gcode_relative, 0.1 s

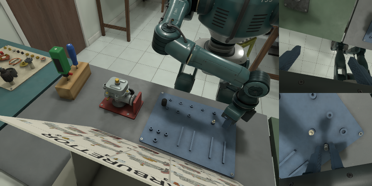R 419 70 28, 0 0 -100, -86 50 0, 19. L 331 366 307, 0 0 -100, 0 -100 0, 110. Base. Camera 861 -113 563, -63 -25 -73, -37 93 0

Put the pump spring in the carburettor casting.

T1 G91 G1 X-0.4 Y0.0 Z-0.1 A0.0 B0.0 C0.0 S14.9
